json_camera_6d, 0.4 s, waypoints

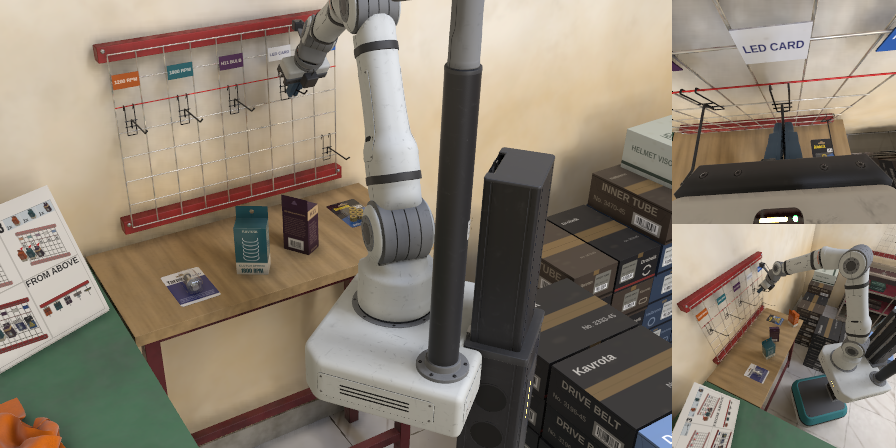R -106 -326 1963, -32 43 85, 86 -25 45, 3. Camera 1018, -1 -87 -48
{"arm": {"position": [-0.106, -0.326, 1.963], "rotation": [-0.404, -0.869, 0.286, 0.858, -0.251, 0.449], "gripper": 0.003}}

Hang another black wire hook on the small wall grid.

{"arm": {"position": [-0.113, -0.331, 1.972], "rotation": [-0.408, -0.865, 0.293, 0.858, -0.253, 0.448], "gripper": 0.000}}
